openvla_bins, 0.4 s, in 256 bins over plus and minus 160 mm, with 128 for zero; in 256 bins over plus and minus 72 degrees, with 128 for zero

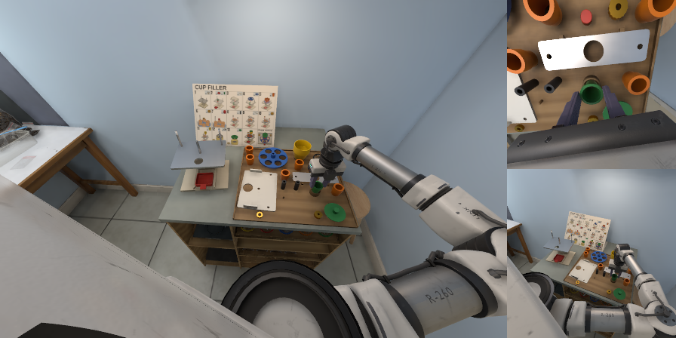R 254 59 662, 0 67 74, 100 -5 4, 41. Base. Camera 1399, 0 -67 -74

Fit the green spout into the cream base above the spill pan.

128 122 121 128 128 128 74 128 128 128
